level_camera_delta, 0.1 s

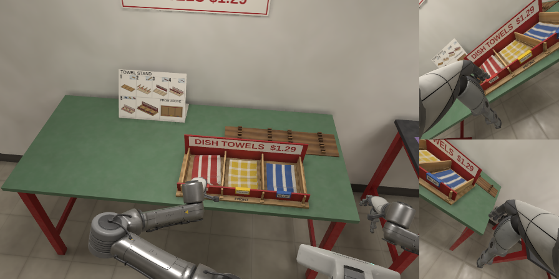R 666 1162 749, 1 100 5, 9 -5 99, 104, tips 9 -10 133, 25 112 135, 7 113 135, -12 113 132. L -18 1163 836, 1 100 5, -10 5 -99, 104, tips 9 10 133, 24 -110 136, 6 -113 135, -11 -113 131. Base. Camera 1363, 1 70 72, 100 -1 0

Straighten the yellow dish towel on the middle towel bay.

R500498496500500500499t500500500i500500501m500499500r500500500 L499498496500500500500t500500500i500497499m500500500r500500500
